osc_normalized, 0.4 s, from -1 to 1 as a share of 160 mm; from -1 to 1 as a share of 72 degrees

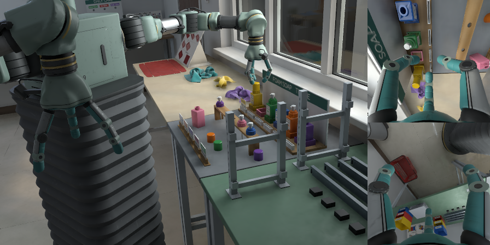R 436 -284 335, 0 0 -100, 0 100 0, 142, tips 0 -82 147, 71 41 147, -71 41 147. L 259 692 191, 1 0 -100, -14 -99 -1, 41, tips 0 29 146, 24 -16 146, -25 -13 146. Base. Camera 1024 -612 620, -63 68 -37, 76 65 -9

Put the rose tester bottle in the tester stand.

[0.000, 0.000, 0.000, 0.000, 0.000, 0.000, -1.00, 0.000, 0.000, 0.000, 0.000, 0.000, 0.000, 0.000, 0.000, 0.000, -0.459, -0.304, -0.092, 0.002, -0.001, 0.663, 0.40, 0.000, 0.000, 0.000, 0.006, 0.007, 0.000, 0.000, 0.000, 0.000, 0.000, 0.000, 0.000]
